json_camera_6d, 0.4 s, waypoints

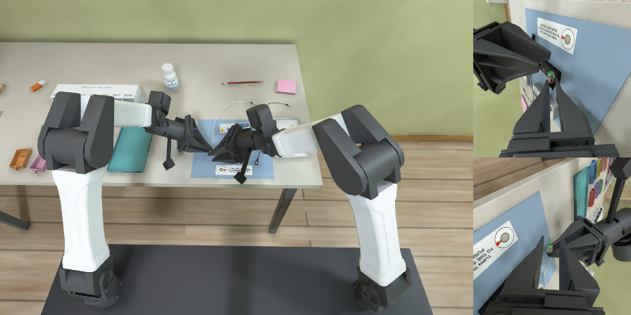R -72 -2 746, -83 11 55, -47 -67 -58, 23. L -91 -25 776, 84 22 50, -53 59 62, 9. Camera 691, 0 -54 -84
{"right": {"position": [-0.072, -0.002, 0.746], "rotation": [-0.303, 0.738, -0.603, -0.471, -0.666, -0.579], "gripper": 0.023}, "left": {"position": [-0.091, -0.025, 0.776], "rotation": [0.158, 0.780, -0.605, -0.525, 0.585, 0.618], "gripper": 0.009}}

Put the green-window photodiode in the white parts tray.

{"right": {"position": [-0.076, -0.005, 0.753], "rotation": [-0.286, 0.754, -0.591, -0.473, -0.648, -0.597], "gripper": 0.020}, "left": {"position": [-0.091, -0.025, 0.775], "rotation": [0.158, 0.782, -0.603, -0.525, 0.584, 0.619], "gripper": 0.006}}
